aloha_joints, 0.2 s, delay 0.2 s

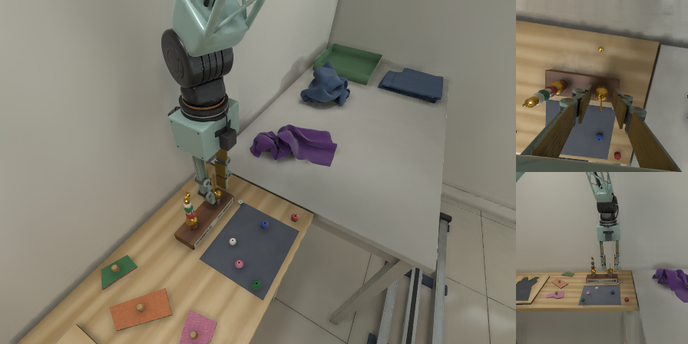R joints 17 52 91 0 37 -17, 850 -256 86, 0 0 -100, 0 -100 0, 46. Torso joints 156. Camera 571 47 585, 31 -60 -73, -86 -50 5
[0.302, 0.902, 1.590, -0.001, 0.648, -0.300, 0.26, 0.156]

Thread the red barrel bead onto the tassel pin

[0.325, 0.853, 1.699, -0.002, 0.587, -0.323, 0.26, 0.156]
